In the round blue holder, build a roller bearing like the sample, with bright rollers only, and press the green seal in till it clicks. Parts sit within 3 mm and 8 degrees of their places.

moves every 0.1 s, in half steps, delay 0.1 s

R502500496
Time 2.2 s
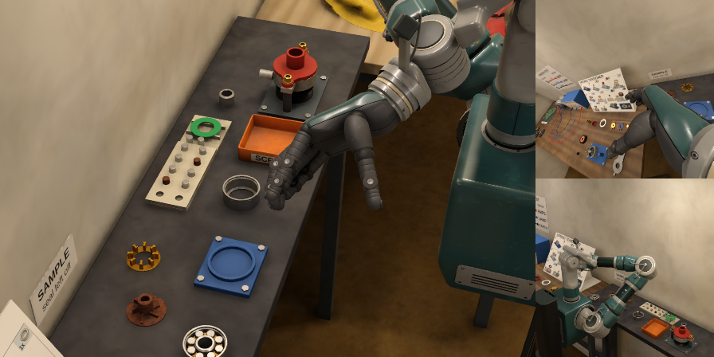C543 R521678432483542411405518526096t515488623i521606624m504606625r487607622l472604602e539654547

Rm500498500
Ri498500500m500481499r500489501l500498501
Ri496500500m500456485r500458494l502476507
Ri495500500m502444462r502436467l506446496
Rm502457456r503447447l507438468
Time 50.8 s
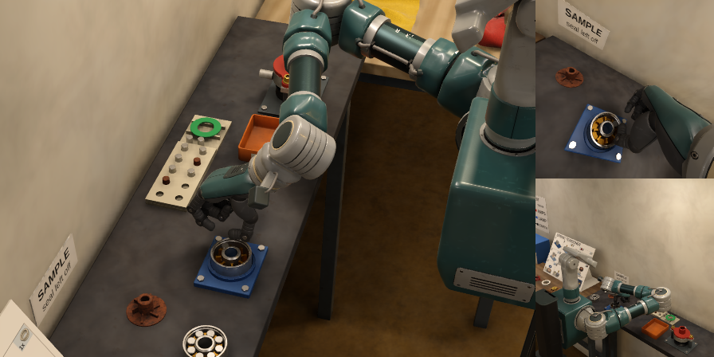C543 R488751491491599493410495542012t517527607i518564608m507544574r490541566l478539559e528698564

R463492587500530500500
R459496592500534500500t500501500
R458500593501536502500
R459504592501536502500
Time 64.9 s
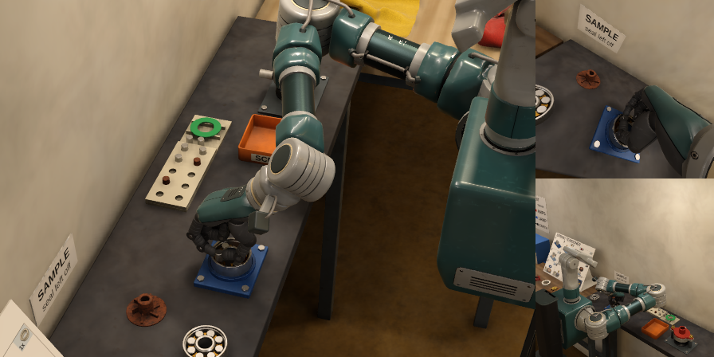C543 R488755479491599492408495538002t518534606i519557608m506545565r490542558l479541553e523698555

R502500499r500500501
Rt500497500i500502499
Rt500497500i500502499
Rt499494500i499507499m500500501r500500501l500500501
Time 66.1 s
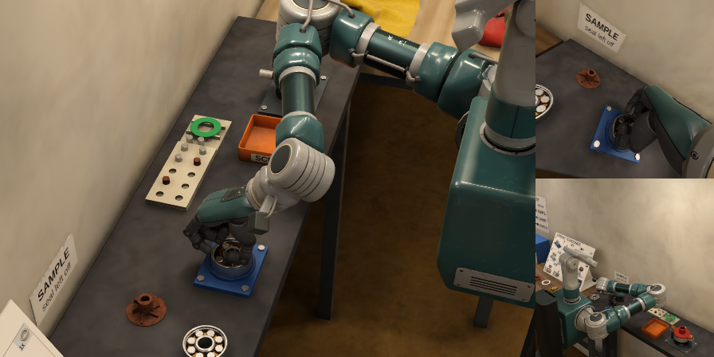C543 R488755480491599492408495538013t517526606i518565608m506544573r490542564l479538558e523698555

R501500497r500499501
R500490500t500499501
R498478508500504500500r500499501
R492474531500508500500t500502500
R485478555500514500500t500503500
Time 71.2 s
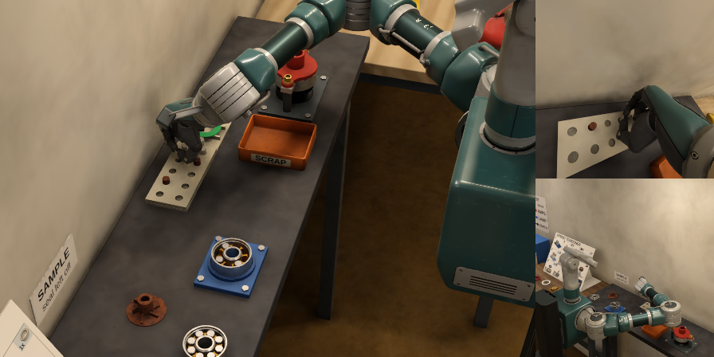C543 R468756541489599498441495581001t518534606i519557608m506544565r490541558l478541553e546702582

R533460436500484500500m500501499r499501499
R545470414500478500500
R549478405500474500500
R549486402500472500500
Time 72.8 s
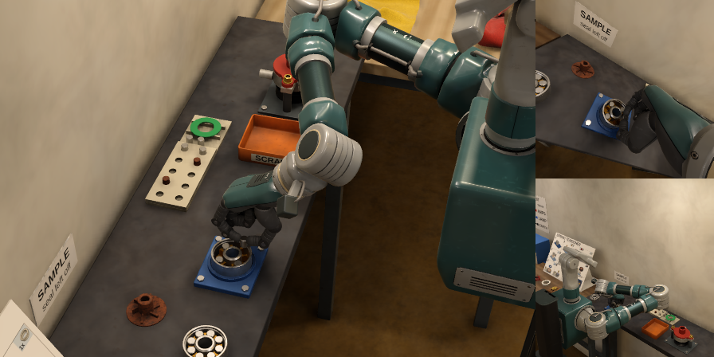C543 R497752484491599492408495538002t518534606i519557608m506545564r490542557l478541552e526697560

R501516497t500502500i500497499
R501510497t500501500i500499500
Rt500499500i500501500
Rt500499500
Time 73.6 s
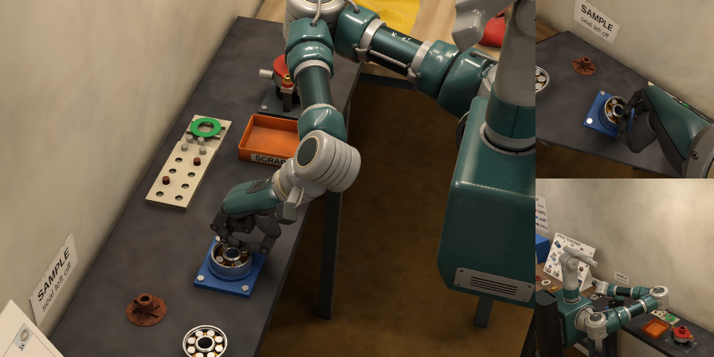C543 R497755484492599492408495538006t518532606i519560608m506545564r490542557l478541552e526699560

Rt500495501m500500506r500499506l501498505
Rt500500501m500500506
Rt500502500m500499505r500500504l500500503
Rm500499504l500500503
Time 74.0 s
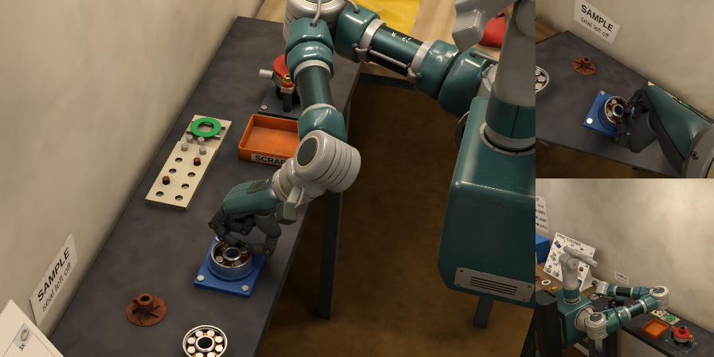C543 R497755484492599492408495538012t518527607i518565608m506544571r490540563l479539557e526699560

Rt500502500m500500502r500500502l500500502
Rt500501500m500500501r500500502
Rm500500501l501500501
hold
R500490500
R498478508501496502500
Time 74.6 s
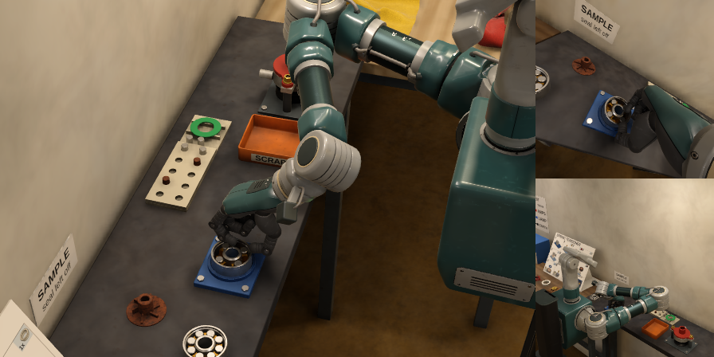C543 R497755484492599492408495538010t517529606i518565608m506543574r490540566l479539559e526699560

R490474533501492502500
R482478557500486500500
R475484580500480500500
R472490594500474500500
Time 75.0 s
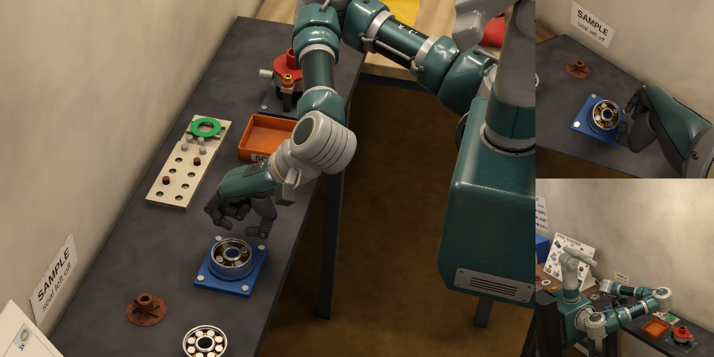C543 R495750491492599492406495532010t518529606i518565608m506543574r490540566l479539559e532696569

R470496598500472500500
R468500599500470500500e607514574
R468502599500468500500e606512563
R468502599500468500500e595514549
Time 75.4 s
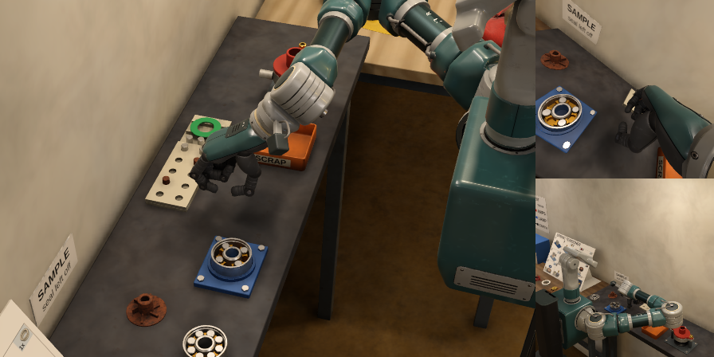C543 R488749511494599490401495513010t518529606i518565608m506543574r490540566l479539559e554699587

R468504599500470500500e579516535
R467508597500470500500e564516526
R470512590500474500500e550512518
R473512581501478502500
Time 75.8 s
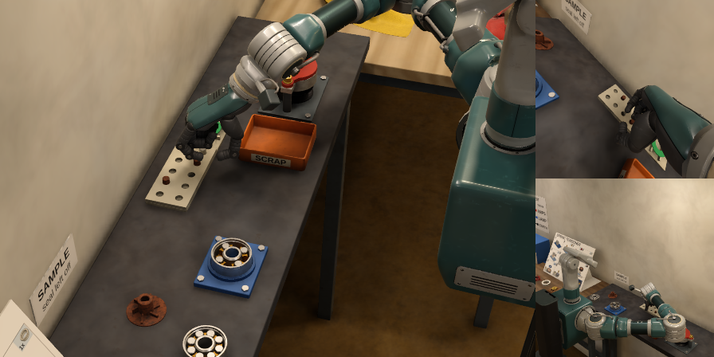C543 R482751533496599489401495491010t518529606i518565608m506543574r490540566l479539559e570701595

R480510562501484502500
R488508541501490502500
R495504518501494502500
hold
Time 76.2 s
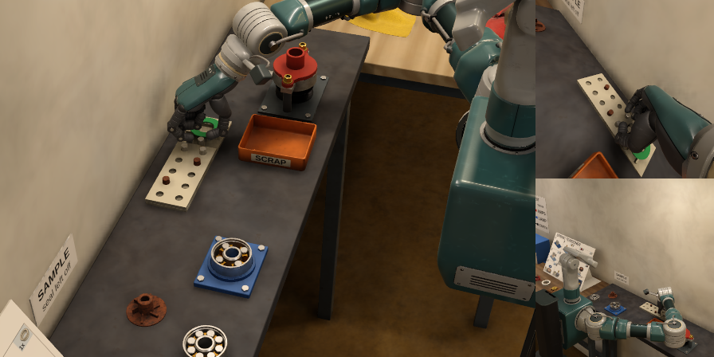C543 R477753547497599488402495479010t518529606i518565608m506543574r490540566l479539559e575703596

hold
hold
hold
R504508495
R506516494
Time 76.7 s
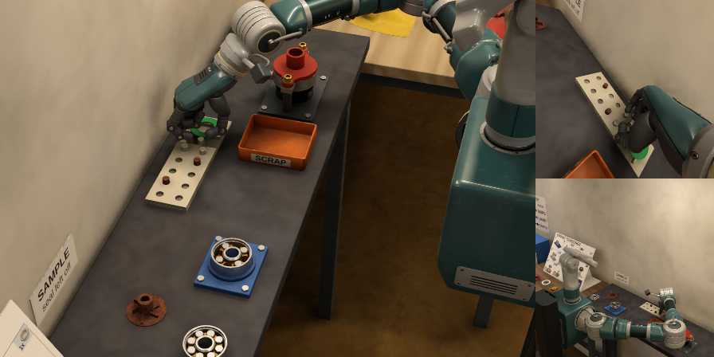C543 R477753548497599489403494478010t518529606i518565608m506543574r490540566l479539559e575704596

R506522494
R506522494
R504524495
R502522496
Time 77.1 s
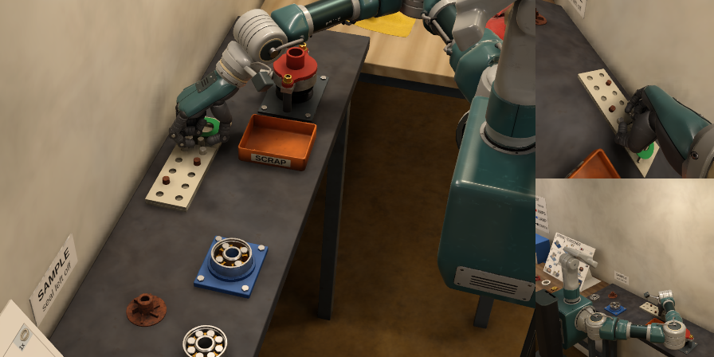C543 R478757547497599489403494478010t518529606i518565608m506543574r490540566l479539559e575705596

R501514497
hold
hold
Rt500502500i500497500
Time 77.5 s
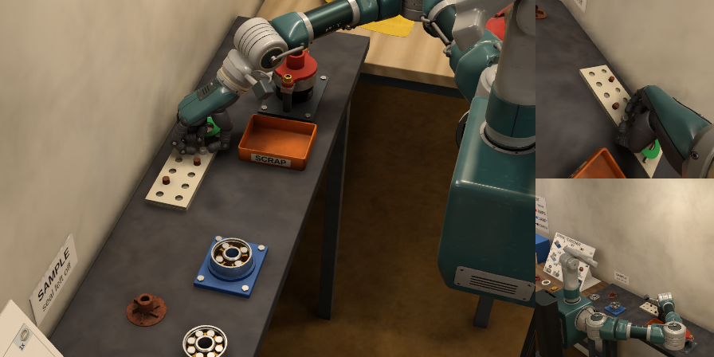C543 R478761547497599489403494478010t518529606i518565608m506543574r490540566l479539559e575706596

Rt500505500i500495500
hold
Ri501495500
Ri501495500
Rt500501500i501495500
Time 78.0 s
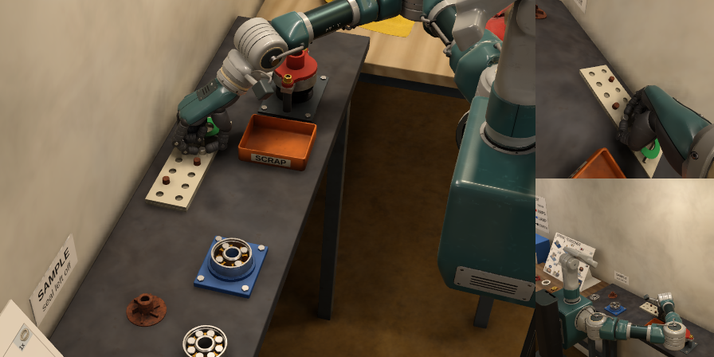C543 R478761547497599489403494478003t518534606i518560608m506543574r490540566l479539559e575706596

Rt500498499i500499499
Rt500501498i500498498m500500498r500500498l500500499
Rt500502498m500500497r500500497l500500497
Rt501504499i501497499
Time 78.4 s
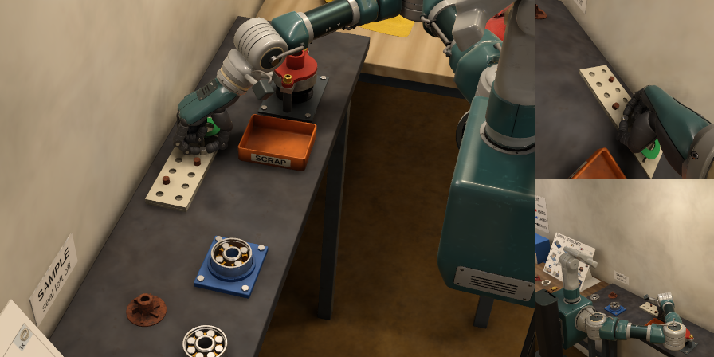C543 R478761547497599489403494478003t517533606i519557608m506543574r490540566l479539559e575706596

Rm500500497r500500497
Ri500496499m500500497r500500497l501501498
Rt500504499m500500497l501501498
R501496497m500500497r500500497l501501498
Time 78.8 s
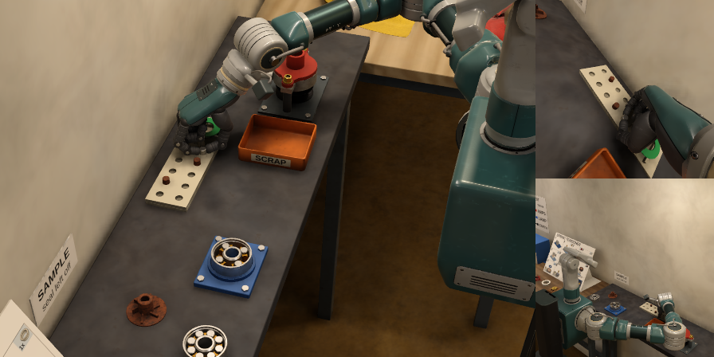C543 R478761547497599489403494478001t518534606i519557608m506543570r490540562l479539556e575706596

R501490497i501496498m500500497r500501497l500500498
R501480497
R503468493500502500500m500501498l500501498
R504458483500506500500
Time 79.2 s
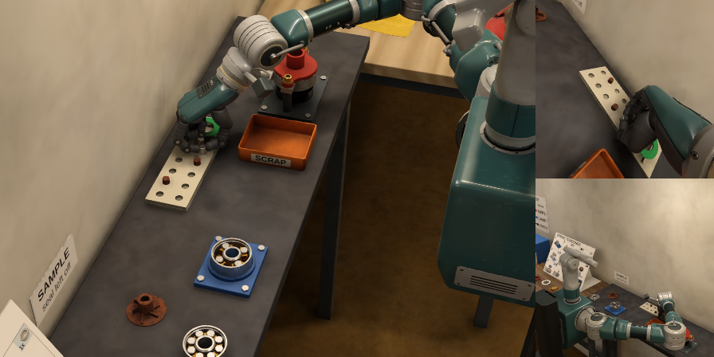C543 R478759547497599489403494478001t518534606i519557608m507544566r490541559l479540553e575706596

R508454457500512500500m500501498r500501499l500501499
R513460428502518499500
R516470407502524499500
R516478395500528500500e440474477
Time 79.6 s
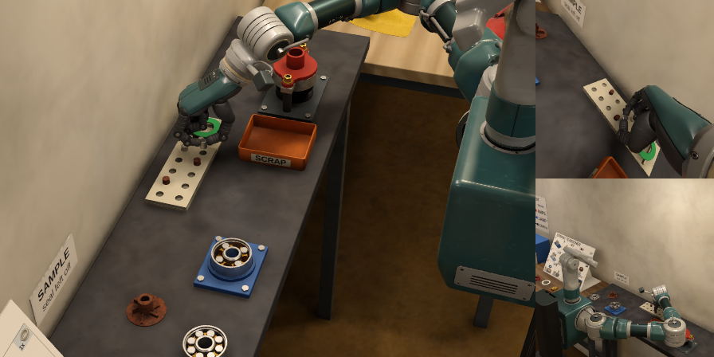C543 R479750539496599489401495486002t518534606i519557608m507545564r490542558l478541552e573702595

R518484391500532500500
R520490390500532500500
R520494390500532500500
R518496391500532500500
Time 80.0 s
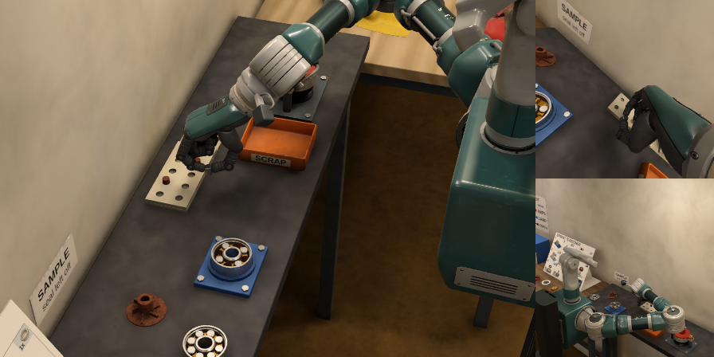C543 R482747520494599490400495505002t518534606i519557608m507545564r490542557l478541552e557697589

R517500389500530500500
R518504391500528500500
R515510405500524500500
R514514425500518500500
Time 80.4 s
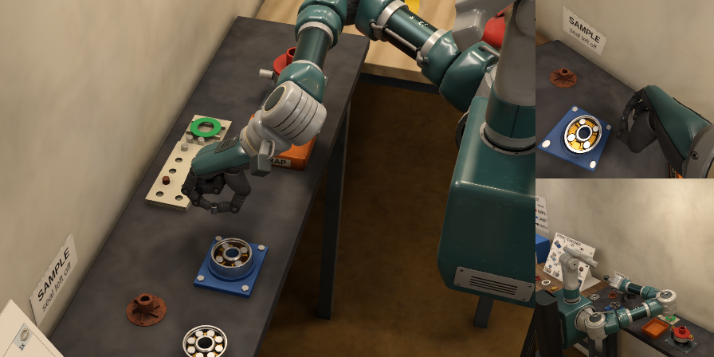C543 R485747497492599491404495526002t518534606i519557608m507545564r490542557l478541552e535694571

R510518453500510500500
R505520478500506500500
R503520493
R501518497
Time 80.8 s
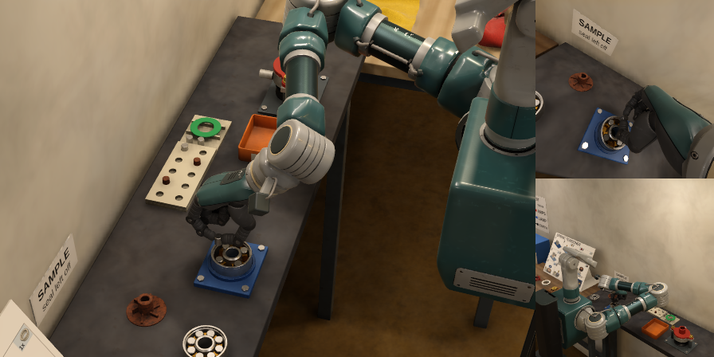C543 R487751483491599492408495538002t518534606i519557608m507545564r490542557l478541552e526694559

R501518497
R501516497t500503499i500497499
R502510496t500501500i500499500
Rt500499500i500501500
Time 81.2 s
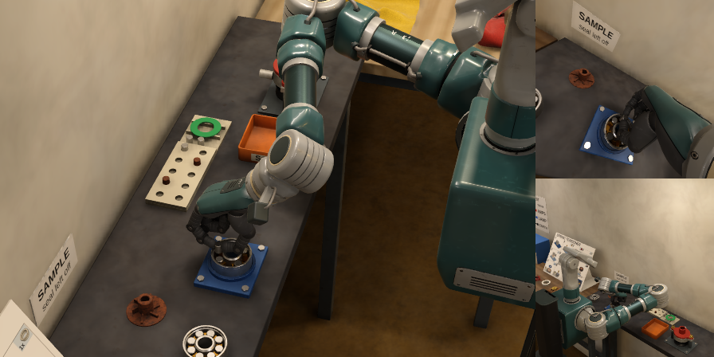C543 R487754483491599492408495538002t518534606i519557608m507545564r490542557l478541552e525697559

R502500499t500498500
Rt500497500i500502499
Rt500497500i500502499
Rt500494501i499506499m500500502r500500501l500499501
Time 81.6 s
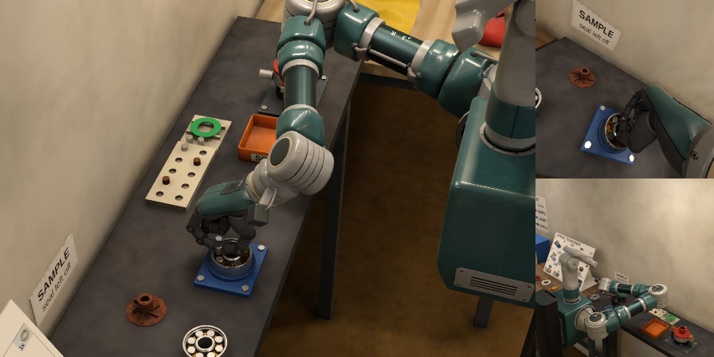C543 R487755483491599492408495538004t517533606i519558608m507545564r490542557l478541552e525697559

Ri499506500m500499505r500498503l500499504
Rt500495500i499504500m500499507r500499506
Rt500498500m500499507
Rt500502499r500500504l500500502
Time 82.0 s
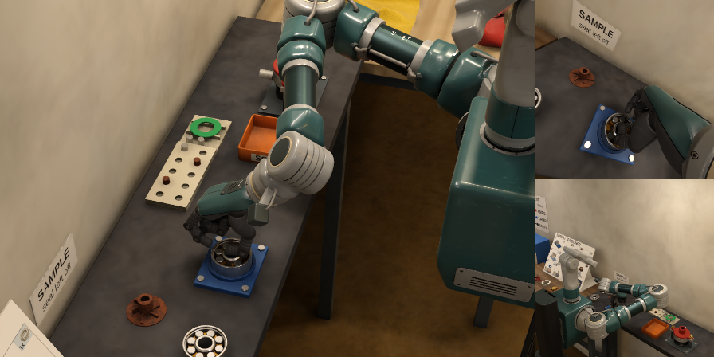C543 R487755483491599492408495538012t517527607i518564608m507544569r490540560l478540555e525697559

Rt500503500m500500503
Rr500500502l500500502
Rr500500502
Rt500501500
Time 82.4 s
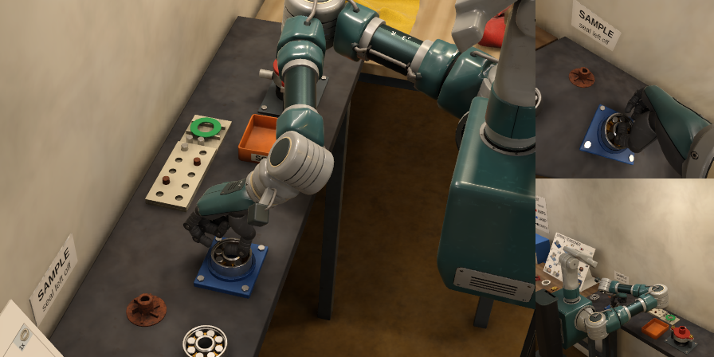C543 R487755483491599492408495538010t517529606i518565608m507543574r490540565l478540558e525697559

R501498497
R499488503500502500500l501499501
R499476513500504500500
R494472539500510500500
R489478569500518500500
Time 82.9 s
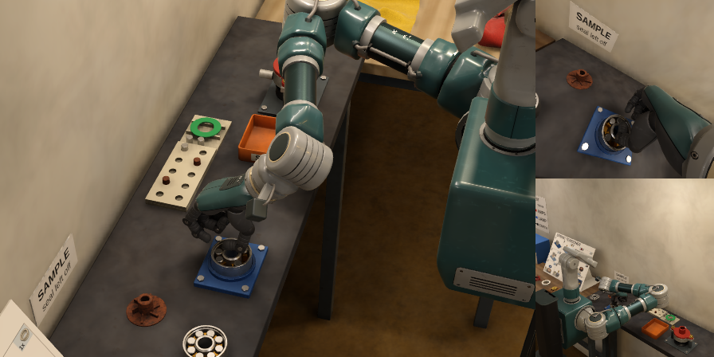C543 R487752485491599492408495539010t517530606i518565608m507543574r490540566l479539559e526696560

R484484593502524499500
R482490606502528499500
R480496610501532502500
R480500610501536502500
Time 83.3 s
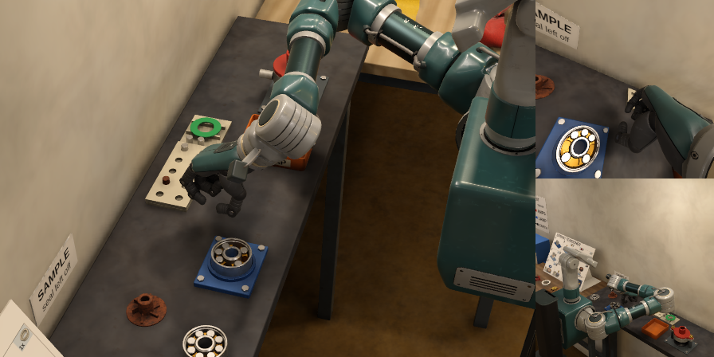C543 R484749500491599493414495551010t517530606i518565608m507543574r490540566l479539559e535694571

R482502609500536500500e548500543
R482504609500536500500
R480506610502534499500
R479508608502532499500
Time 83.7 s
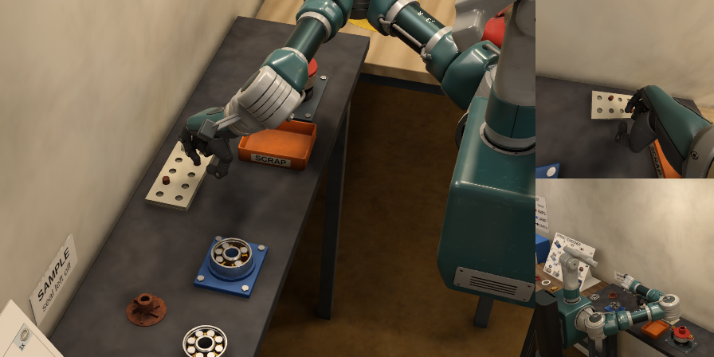C543 R480749527489599496432495573010t517530606i518565608m507543574r490540566l479539559e546695581

R481512604501530502500
R485514595501526502500
R489514571500518500500
R491510546502512499500
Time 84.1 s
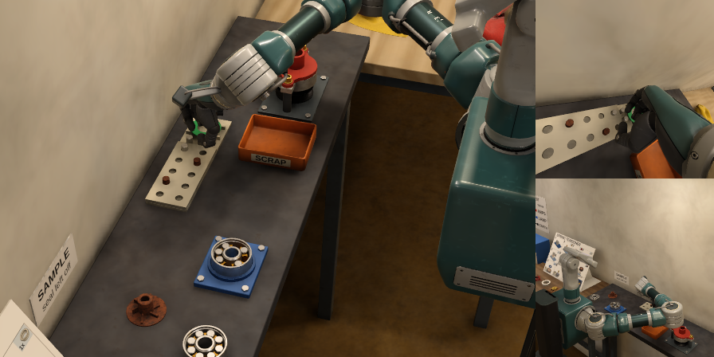C543 R476752550488599499449495586010t517530606i518565608m507543574r490540566l479539559e553698586

R495504522503506501500
hold
hold
hold
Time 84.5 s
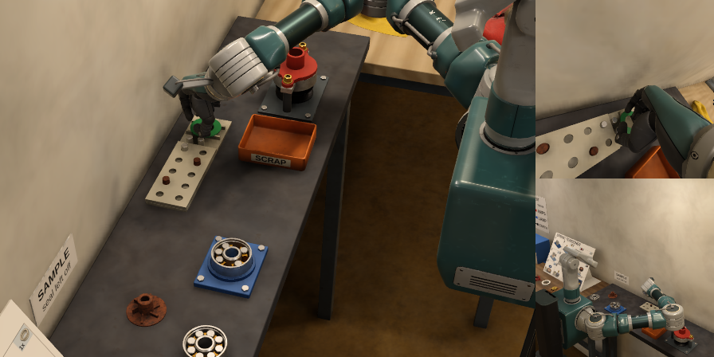C543 R474753557488599500454495589010t517530606i518565608m507543574r490540566l479539559e555699588

hold
R497504495
R493510493
R492514491
R493514493
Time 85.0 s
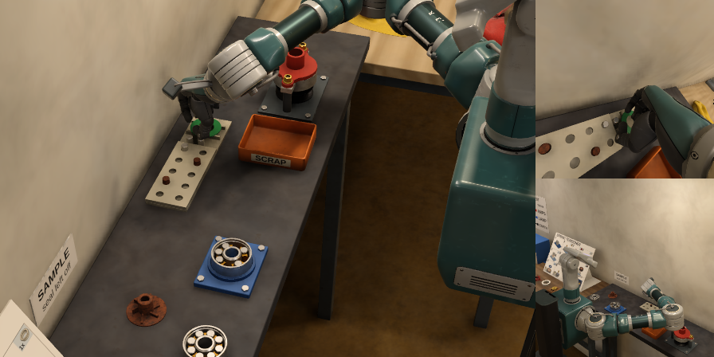C543 R473755556488599500454495589010t517530606i518565608m507543574r490540566l479539559e554699587

R496512493
R497512495
R498516497
R501520497
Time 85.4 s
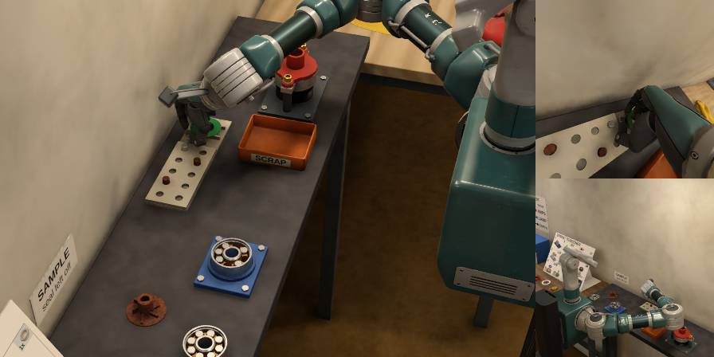C543 R472758555488599500454495589010t517530606i518565608m507543574r490540566l479539559e552700586

R502514496
hold
hold
Rt500502500i500497500
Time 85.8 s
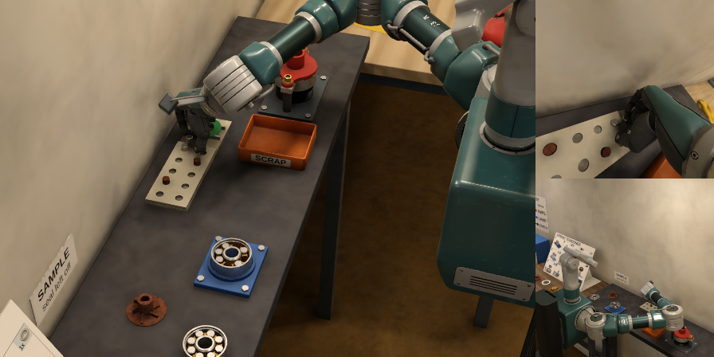C543 R472761555488599500454495589010t517530606i518565608m507543574r490540566l479539559e552702586

Rt500505500i500495500
hold
Ri501495500
Ri501495500
Rt500501500i501495500
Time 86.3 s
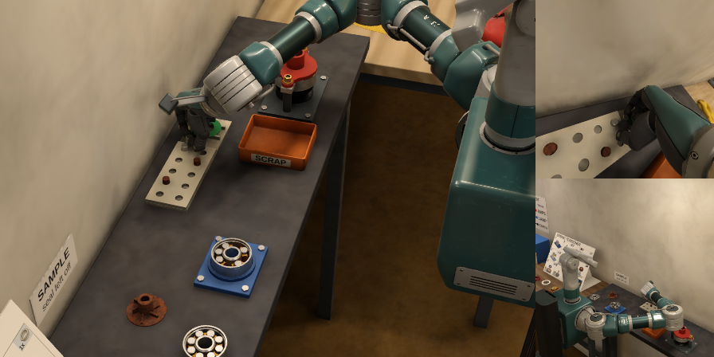C543 R472761555488599500454495589003t517534606i518560608m507543574r490540566l479539559e552702586

Rt500499499i500499499
Rt501501498i500498498m500500497r500500497l500500498
R501500497t501502498
Rt501504499i501496499m500500497r500500497l501500497
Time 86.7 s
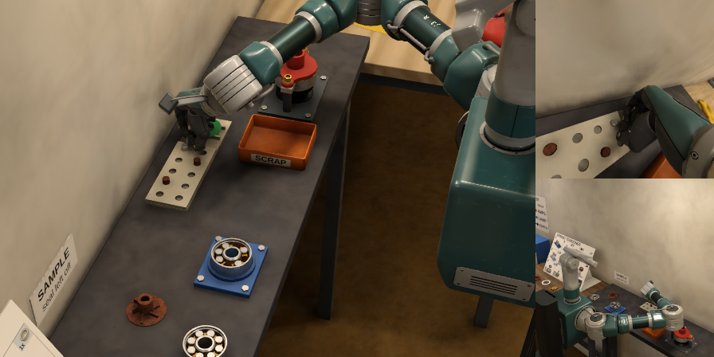C543 R472760555488599500454495589003t517533606i519558608m507543574r490540566l479539559e552702586

Rm500500497r500500497
Rt500503499m500500497r500500497l501501498
Rm500500497r500500497l500500498
Rm500500497r500500497l500500498
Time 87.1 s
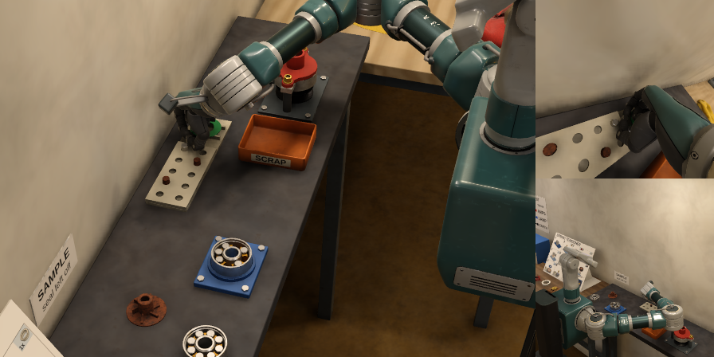C543 R472761555488599500454495589001t518534606i519557608m507544570r490540562l479539556e552702586

R501490497
R502480496i500496498m500501498r500501498l500501498
R503466493500498500500
R506456484500494500500
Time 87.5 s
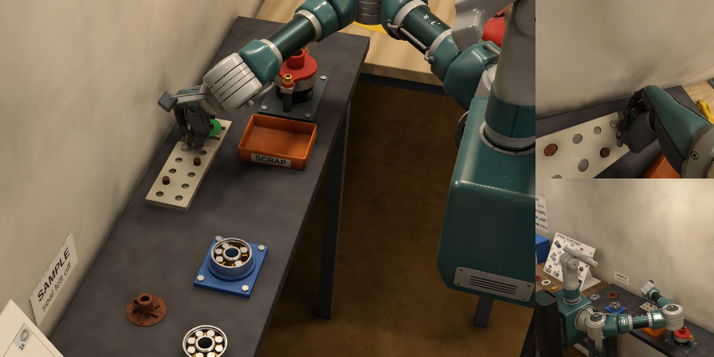C543 R472759555488599500454495589001t518534606i519557608m507544566r490540559l479540553e552701586

R517454456500488500500m500500499r499501499l500501499
R528460428500482500500
R534470407500478500500
R534478398500474500500
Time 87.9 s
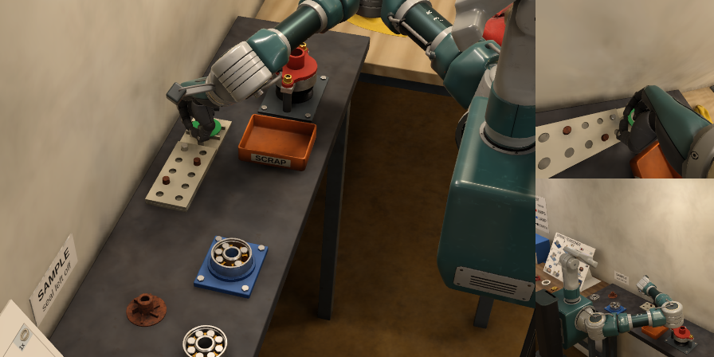C543 R475750547488599499447495585002t518534606i518557608m507544565r490541558l478541552e551697585

R537486394500472500500e472484478
R537488394500470500500e468482473
R537492394500468500500
R538496393499468498500
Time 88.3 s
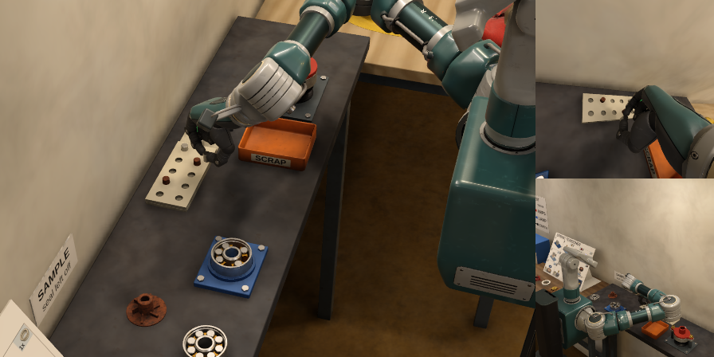C543 R482746525488599497431494572002t518534606i518557608m507544565r490542558l478541552e545693580

R538498393499470498500
R537500394500470500500
R537504394500470500500
R536506396500472500500
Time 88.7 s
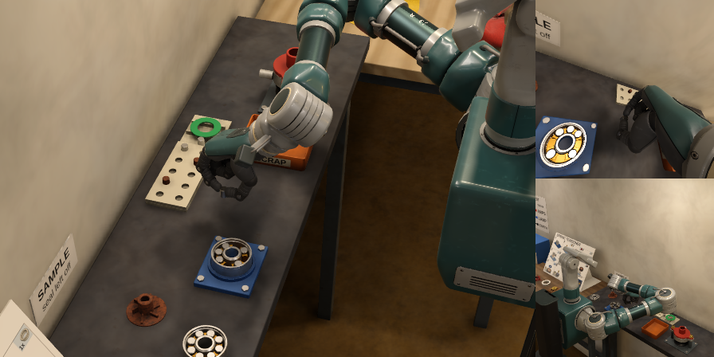C543 R490746503490599494417494555002t518534606i518557608m507544565r490542557l478541552e536691571

R534512407500478500500
R529516422500482500500
R518520450499488498500
R508520476
